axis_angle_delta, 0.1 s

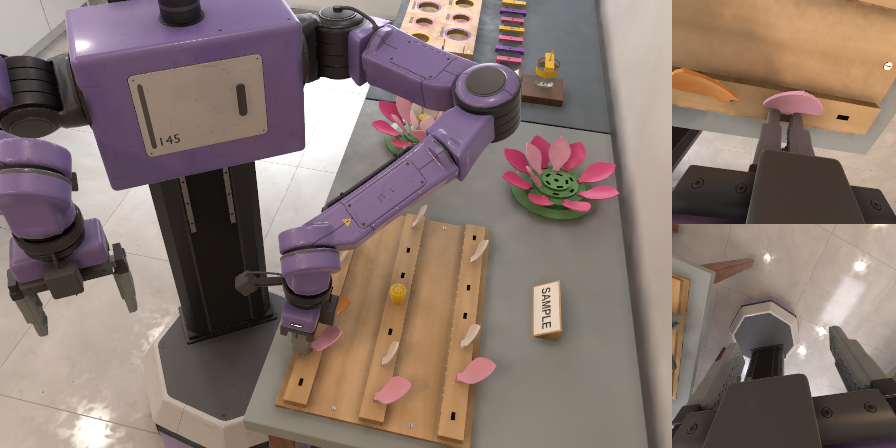R 421 -213 234, 0 0 -100, 0 -100 0, 94. L 417 60 28, -4 -6 -100, 83 -56 0, 11. Base. Camera 958 -93 840, -66 25 -70, 35 94 1

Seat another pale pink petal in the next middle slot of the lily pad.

right position: 0.0 0.0 0.0
left position: 0.0 0.1 3.1; rotation: 0.76 -0.57 -0.31 0.1; gripper: 0.7
base: 0.0 0.0 0.0
